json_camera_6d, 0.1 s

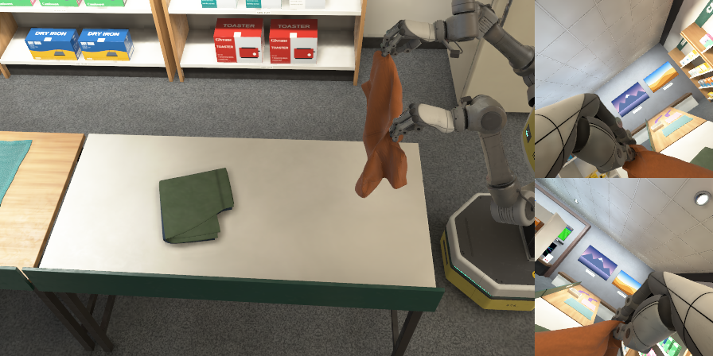R 368 -389 1654, -64 43 64, -77 -43 -48, 0, tips 17 41 134, 27 55 136, 6 54 136, -11 51 131. L 344 -125 1441, -64 43 64, 77 43 48, 0, tips 17 -42 134, 26 -55 136, 6 -53 136, -11 -52 132. Base. Camera 1693, -4 -61 -79
{"right": {"position": [0.368, -0.389, 1.654], "rotation": [-0.068, 0.793, -0.605, -0.769, -0.428, -0.475], "gripper": 0.000, "thumb": [0.017, 0.041, 0.134], "index": [0.027, 0.055, 0.136], "middle": [0.006, 0.054, 0.136], "ring": [-0.011, 0.051, 0.131]}, "left": {"position": [0.344, -0.125, 1.441], "rotation": [0.063, -0.794, 0.605, 0.769, 0.425, 0.478], "gripper": 0.000, "thumb": [0.017, -0.042, 0.134], "index": [0.026, -0.055, 0.136], "middle": [0.006, -0.053, 0.136], "ring": [-0.011, -0.052, 0.132]}, "base": [0.000, 0.000, 0.000]}

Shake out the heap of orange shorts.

{"right": {"position": [0.368, -0.390, 1.653], "rotation": [-0.068, 0.793, -0.606, -0.768, -0.429, -0.475], "gripper": 0.000, "thumb": [0.023, 0.085, 0.109], "index": [0.017, 0.027, 0.121], "middle": [0.005, 0.038, 0.127], "ring": [-0.011, 0.051, 0.132]}, "left": {"position": [0.344, -0.126, 1.441], "rotation": [0.063, -0.794, 0.604, 0.768, 0.425, 0.478], "gripper": 0.000, "thumb": [0.024, -0.086, 0.109], "index": [0.017, -0.027, 0.121], "middle": [0.005, -0.038, 0.127], "ring": [-0.011, -0.052, 0.132]}, "base": [0.000, 0.000, 0.000]}
